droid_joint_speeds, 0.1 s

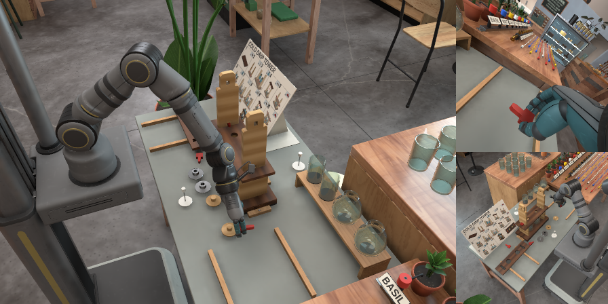R joints 15 41 -12 110 114 -30 -38, 413 -280 116, 15 -4 -99, -24 -97 1, 21, tips 13 23 104, 18 56 105, 3 56 105. Torso joints 577. Base. Camera 169 -904 1011, 24 70 -67, 94 -34 -3

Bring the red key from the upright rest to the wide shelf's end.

[-0.12, -0.26, -0.12, 0.24, -0.59, 0.36, -0.06, 0.93, 0.000, 0.000, 0.000, 0.000, 0.000, 0.000, 0.000, 0.000, 0.000, 0.000, 0.000, 0.000, 0.00]
